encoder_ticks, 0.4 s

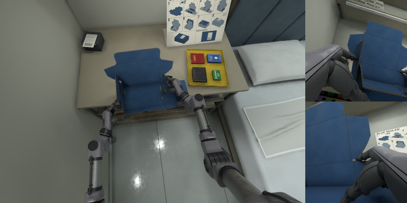R joints 11 7 74 101 -32 -52, 603 -131 843, 46 76 -45, 82 -17 55, 66, tips 17 -6 124, 26 107 124, 5 44 74, -11 40 66, -27 37 60. L joints -16 4 106 93 -21 -39, 473 127 869, 57 -73 -38, -79 -35 -50, 72, tips 15 12 123, 26 -105 124, 5 -44 74, -11 -40 66, -27 -37 60. Torso joints 489. Base. Head -9 69. Camera 216 -8 1576, 36 -5 -93, -15 -99 0
2168,2125,2895,3201,1678,1456,66,17,-6,124,26,107,124,5,44,74,-11,40,66,-27,37,60,1866,2089,3253,3107,1811,1606,72,15,12,123,26,-105,124,5,-44,74,-11,-40,66,-27,-37,60,489,0,0,2048,1950,2830

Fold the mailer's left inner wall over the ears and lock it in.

2169,2130,2881,3241,1670,1395,75,1,-14,119,27,113,120,5,44,74,-11,40,66,-26,37,60,1867,2088,3247,3147,1821,1556,67,15,9,123,26,-102,125,5,-43,75,-11,-40,66,-27,-37,60,488,0,0,2048,1951,2830
